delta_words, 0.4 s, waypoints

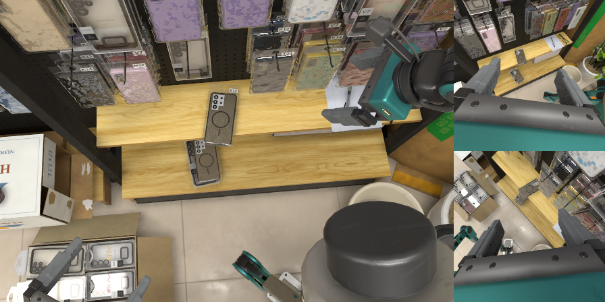R 189 600 287, -43 85 32, 48 -9 87, 94. L -162 564 8, 36 52 77, 88 9 -47, 94. Camera 1554, -1 96 29, 100 1 0

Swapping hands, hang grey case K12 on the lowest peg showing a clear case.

R down 10 L down 10
